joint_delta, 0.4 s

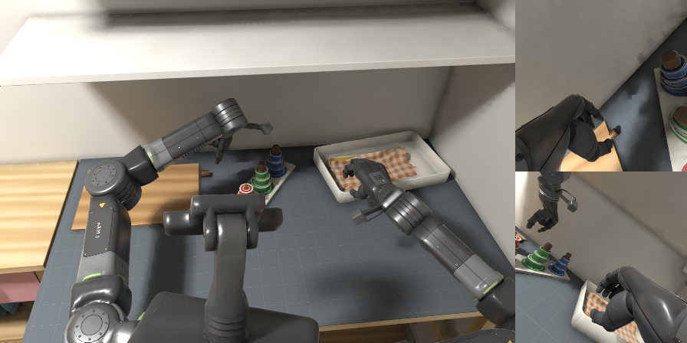R joints 100 67 -71 116 -126 33 -142, 626 -198 106, 54 30 -79, 69 38 61, 30, tips 15 24 124, 21 69 125, 4 69 125, -13 70 122, -28 72 109. L joints 116 23 -77 75 53 -102 55, 684 174 99, -7 24 -97, -96 -29 0, 22, tips 15 -21 124, 15 -72 126, 6 -43 75, -10 -40 66, -21 -39 59. Torso joints 99. Base. Camera -198 -105 855, 73 14 -67, 19 -98 1

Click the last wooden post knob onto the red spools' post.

R500500500500500500500499t500500500i500501500m500500500r500500500l500500500 L487515461499485508500501t500500500i500500500m500500500r499500500l500500500 B500500500
